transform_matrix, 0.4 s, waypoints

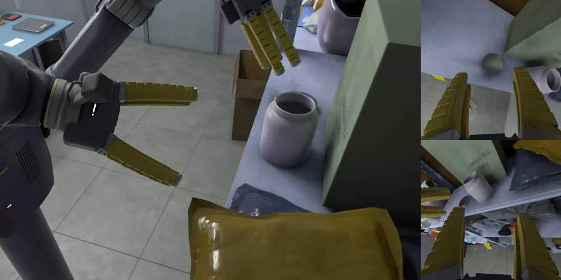R 611 -121 1573, 85 35 -39, 5 -80 -60, 96. L 720 110 1591, 58 -16 -80, 30 -87 39, 86. Camera 733 -470 1888, -18 74 -65, 96 26 3
right matrix: 0.519 0.048 0.854 0.611 -0.497 -0.795 0.347 -0.121 0.695 -0.605 -0.389 1.573; gripper: 0.096
left matrix: 0.756 0.296 0.584 0.720 0.463 -0.872 -0.158 0.110 0.462 0.390 -0.796 1.591; gripper: 0.086

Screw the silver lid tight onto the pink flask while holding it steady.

right matrix: 0.203 0.427 0.881 0.672 -0.099 -0.886 0.453 -0.091 0.974 -0.179 -0.138 1.574
left matrix: 0.708 -0.205 0.676 0.733 -0.062 -0.971 -0.230 0.102 0.704 0.121 -0.700 1.590
